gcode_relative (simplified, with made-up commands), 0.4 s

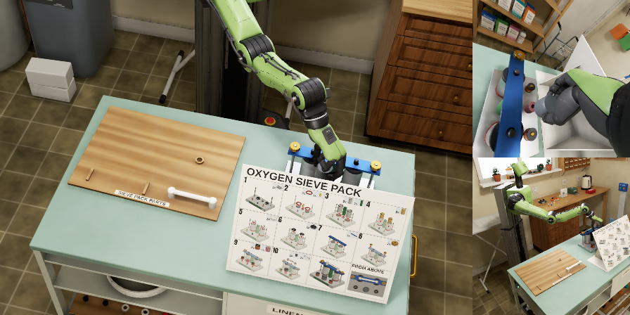R 745 -59 166, 5 -13 -99, 91 40 -1, 35, tips 15 21 124, 24 71 125, 7 70 125, -10 43 56. Base. Camera 1637 -694 1500, -58 25 -78, 34 94 4

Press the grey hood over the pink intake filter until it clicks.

G91 G1 X15.3 Y7.2 Z-48.7 A0.0 B0.0 C0.0 S20.5
